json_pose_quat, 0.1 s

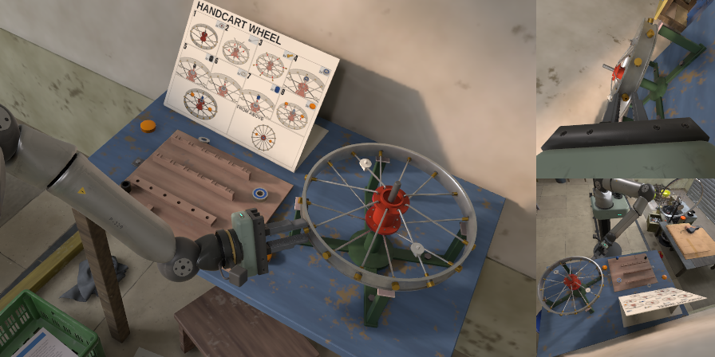R 598 -170 128, 74 -67 0, -33 -35 -88, 20. Camera 37 -334 916, 61 26 -75, 48 -87 9
{"arm": {"position": [0.598, -0.170, 0.128], "rotation": [0.116, -0.439, 0.556, -0.696], "gripper": 0.020}}

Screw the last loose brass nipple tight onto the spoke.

{"arm": {"gripper": 0.010}}
